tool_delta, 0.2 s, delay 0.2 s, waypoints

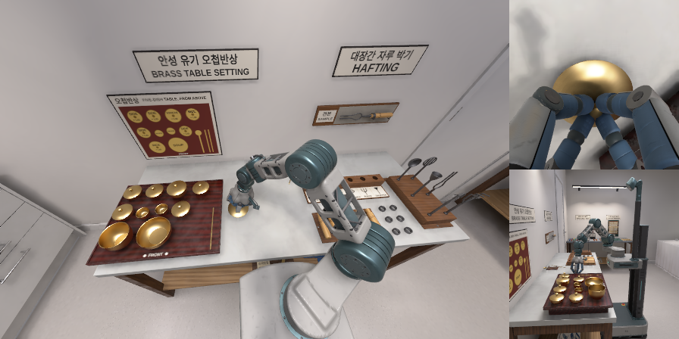R -81 738 460, -22 97 8, -97 -22 8, 10, tips 0 -14 156, 16 0 157, 0 16 156, -13 0 156. Base. Camera 780, 0 72 69, 100 0 0

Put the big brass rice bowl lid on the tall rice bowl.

R499523428500500500490t500512493i480500488m500479488r519500488
